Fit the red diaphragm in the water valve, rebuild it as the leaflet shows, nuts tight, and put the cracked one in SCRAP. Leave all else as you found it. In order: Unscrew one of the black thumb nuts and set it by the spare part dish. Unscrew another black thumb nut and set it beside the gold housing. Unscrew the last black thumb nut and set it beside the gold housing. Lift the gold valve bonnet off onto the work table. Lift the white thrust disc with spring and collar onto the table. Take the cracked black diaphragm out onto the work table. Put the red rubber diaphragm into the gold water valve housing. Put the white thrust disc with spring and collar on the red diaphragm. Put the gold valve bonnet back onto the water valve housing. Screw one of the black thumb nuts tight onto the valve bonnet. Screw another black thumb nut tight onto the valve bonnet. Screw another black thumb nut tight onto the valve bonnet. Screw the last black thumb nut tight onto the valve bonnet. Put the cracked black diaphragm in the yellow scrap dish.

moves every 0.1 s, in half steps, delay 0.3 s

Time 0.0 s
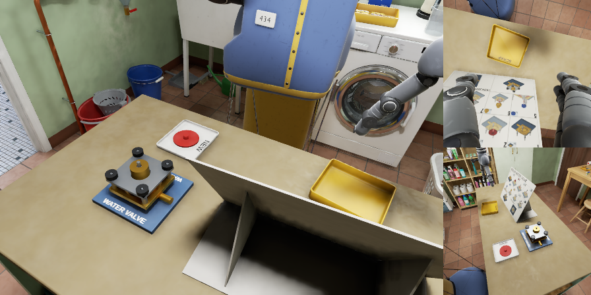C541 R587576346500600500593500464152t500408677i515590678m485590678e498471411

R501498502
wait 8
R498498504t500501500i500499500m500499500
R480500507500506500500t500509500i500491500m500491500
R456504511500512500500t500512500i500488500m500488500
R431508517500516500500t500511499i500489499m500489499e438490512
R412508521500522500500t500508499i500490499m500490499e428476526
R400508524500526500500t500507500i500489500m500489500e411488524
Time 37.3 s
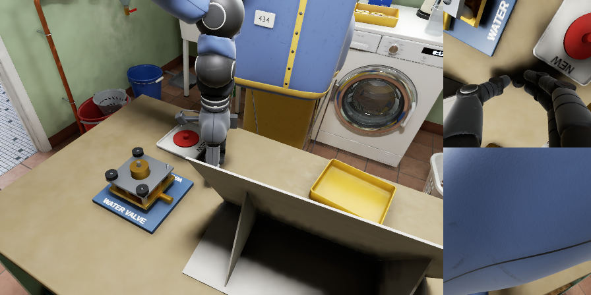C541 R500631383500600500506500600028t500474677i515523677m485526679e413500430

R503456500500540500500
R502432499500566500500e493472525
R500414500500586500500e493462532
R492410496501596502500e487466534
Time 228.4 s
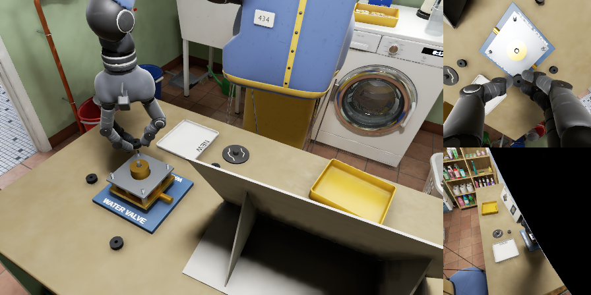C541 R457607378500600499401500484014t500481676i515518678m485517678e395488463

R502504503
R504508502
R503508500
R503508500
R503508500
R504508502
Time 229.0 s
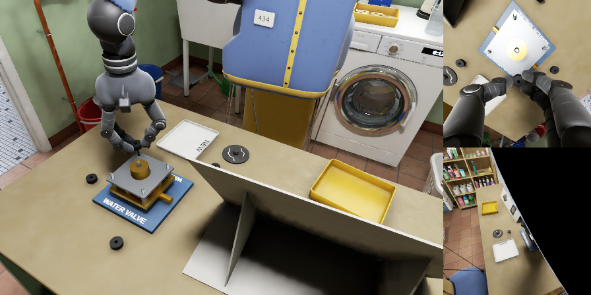C541 R457609379500600499401500484014t500481676i515518678m485517678e395488462

R501508502
R501510502
R503508500
hold
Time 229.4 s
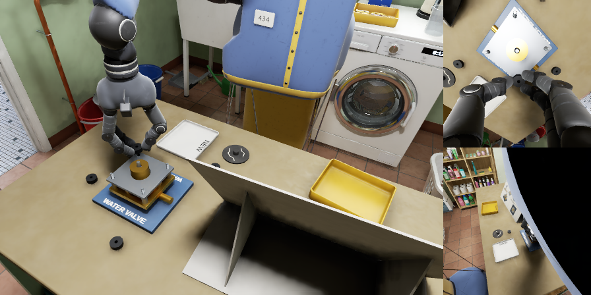C541 R457611379500600499401500484014t500481676i515518678m485517678e394490462

hold
hold
R503498500500542500500e498508497
R503498500500582500500
R503498498500596500500e494518495
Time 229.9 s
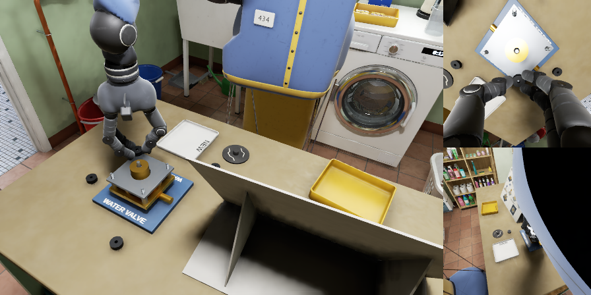C541 R457613379500600499401500484014t500481676i515518678m485517678e394491461

R502496499500594500500
R502496499501594502500
R502498499501596502500e494516495
R500498500500596500500
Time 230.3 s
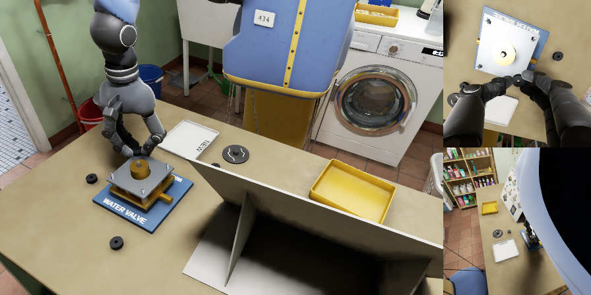C541 R457613378500600499405500532014t500481676i515518678m485517678e393493460

R500496500498596501500
R500496500498596501500e493516497
R500498500501596502500
R498496501500596500500
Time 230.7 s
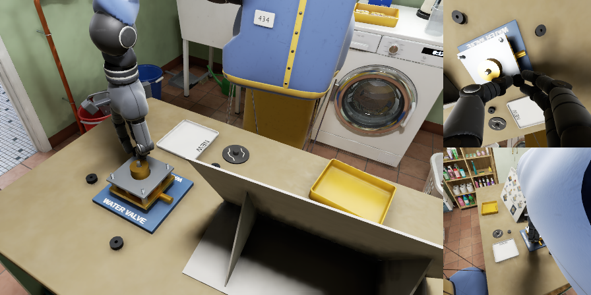C541 R457613378500600500449500586014t500481676i515517678m485517678e392496460

R498496501500596500500e491518501
R500498503500596500500
R500496503501596502500e493514500
R500496503501594502500
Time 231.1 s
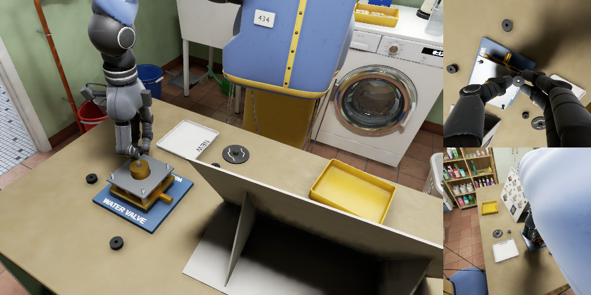C541 R456613378500600500520500598014t500481676i515517678m485517678e390500459

R501496504500596503500
R501496504498596501500e491516504
R501498504500594500500e496502505
R502496506500590500500e505480507
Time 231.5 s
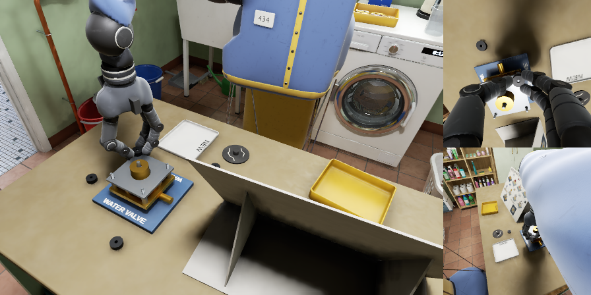C541 R456613378500600501579499561014t500481676i515517678m485517678e389502459

R503496505500590500500
R503496505501592502500e497502502
R503496505500594500500
R503496505500596500500
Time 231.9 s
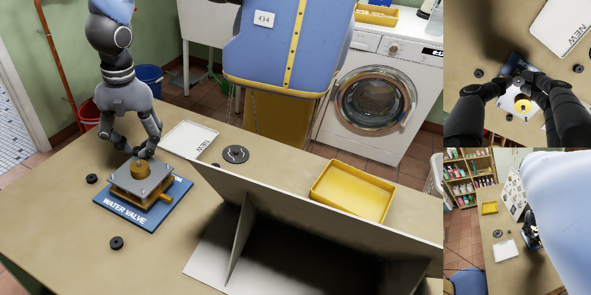C541 R455613378500600500600500495014t500481676i515517678m485517678e389502460

R503498505500596500500e493516500
R505498504501592502500
R505498504503592500500e507484500
R507496503502590499500e508478504
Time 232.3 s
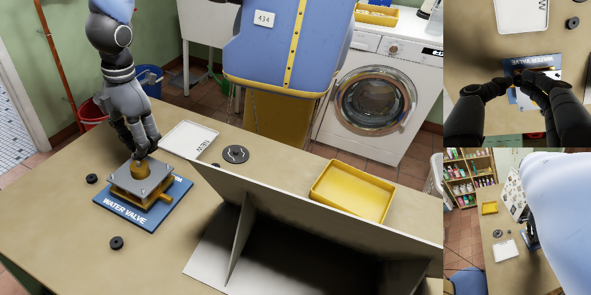C541 R455613379501600500572499431014t500481676i515518678m485517678e387504461

R507496503500592500500
R506496501500594500500e496512498
R504498502500564500500
R504498502501524502500
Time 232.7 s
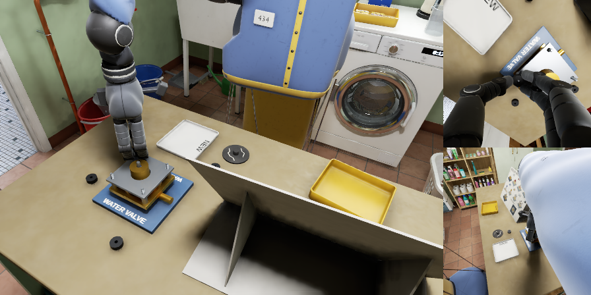C541 R456613379501600500512500401014t500481676i515518678m485517678e388502461

hold
hold
R504494502500500500500t500506498i500494497m500496498e502494503
R504490502t500501500i500499500m500499500e506482505
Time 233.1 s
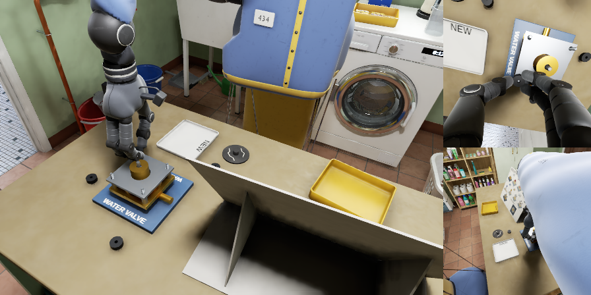C541 R456613379501600499467499406014t500481676i515518678m485517678e388503460

R504486502t500499500i500501500m500501500e509476506
R503482500500494500500t500497500i500502500m500502500e509476506
R501484502500460500500t500496500i500503500m500503500e506480505
R501488502500424500500t500497500i500504500m500504500e503486505
